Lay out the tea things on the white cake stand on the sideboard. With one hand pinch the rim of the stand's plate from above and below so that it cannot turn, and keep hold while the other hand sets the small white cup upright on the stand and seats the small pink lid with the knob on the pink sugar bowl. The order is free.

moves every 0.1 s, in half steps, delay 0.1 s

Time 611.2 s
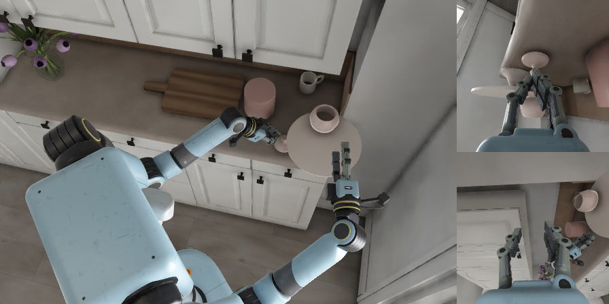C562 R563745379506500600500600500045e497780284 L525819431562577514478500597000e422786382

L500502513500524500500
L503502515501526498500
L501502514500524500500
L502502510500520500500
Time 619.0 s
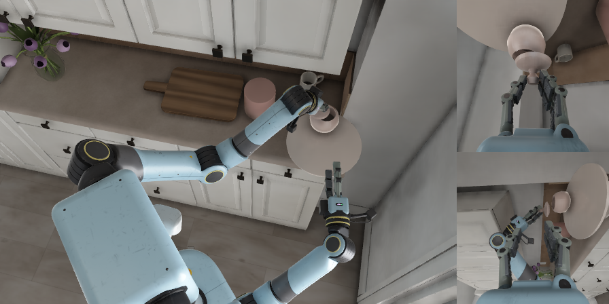C562 R563776379506500600500600500045e497811284 L560782441545576546428500570024e472779386

R498544499e500544500 Le513522509
R500542500e500544500 Le513520509
R500542500e502544501 Le513520509
R500542500e502544501 Le513520509
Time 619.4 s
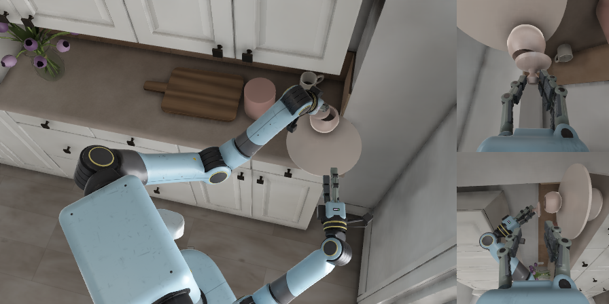C562 R563786379506500600500600500045e497820284 L560782441545576546428500570024e474783387

R498542499e500546500 Le513520509
R498542499e500546500 Le513520509
R498544499e500546500 Le513518509
R500540500e502544501 Le513518509
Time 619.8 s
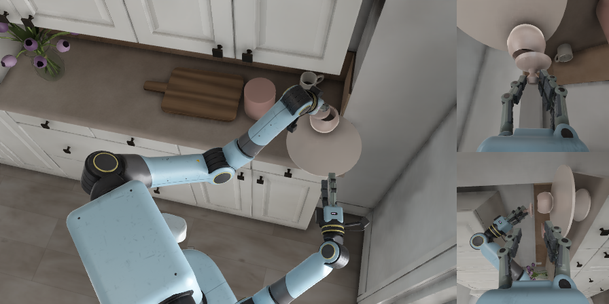C562 R563795379506500600500600500045e497830284 L560782441545576546428500570024e477788389

R500538500e502544501 Le513516509
R498538499e502544501 Le513516509
R498538499e502544501 Le512516511
R500536500e504544502 Le512516511
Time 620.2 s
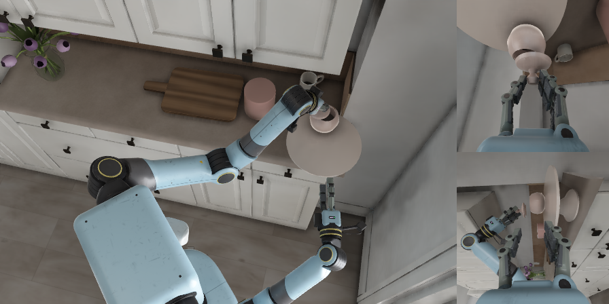C562 R563805379506500600500600500045e498841284 L560782441545577546428500570024e481792391

R500534500e505544503 Le512516511
R498530499e504540502 L500500500e511514510
R498528499e502534501 Le510510507
R498526499e502528501 Le508508506
